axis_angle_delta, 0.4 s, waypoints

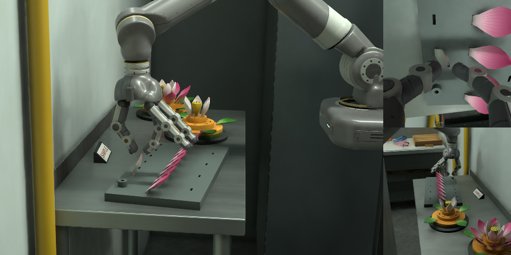R 651 259 98, -5 1 -100, -98 21 5, 13, tips 0 -19 176, 30 125 157, 0 17 178, -30 125 157. Base. Camera 497 1747 527, 2 -97 -25, -100 -3 2

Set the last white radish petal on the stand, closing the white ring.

position: -0.1 0.0 -1.8; gripper: 0.0; thumb: 0.0 0.7 0.0; index: 0.0 0.0 0.0; middle: 0.0 -0.8 0.0; ring: 0.0 -0.1 0.0
base: 0.0 0.0 0.0
